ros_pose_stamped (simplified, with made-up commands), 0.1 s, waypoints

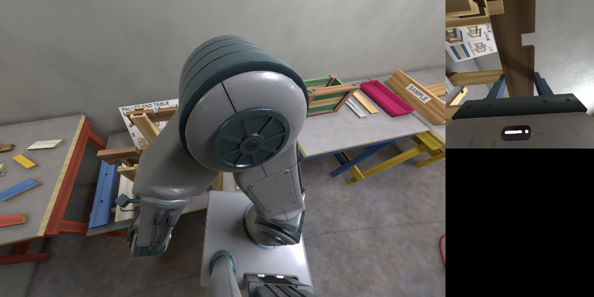R 215 332 429, 100 8 0, 0 0 100, 59. Base. Camera -8 154 819, 53 3 -85, 5 -100 0
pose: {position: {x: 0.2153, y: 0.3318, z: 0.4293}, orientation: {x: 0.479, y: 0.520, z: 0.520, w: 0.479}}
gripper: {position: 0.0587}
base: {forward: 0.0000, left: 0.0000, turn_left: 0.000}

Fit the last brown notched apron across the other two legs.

pose: {position: {x: 0.2138, y: 0.3313, z: 0.4206}, orientation: {x: 0.481, y: 0.520, z: 0.519, w: 0.479}}
gripper: {position: 0.0487}
base: {forward: 0.0002, left: 0.0000, turn_left: 0.001}
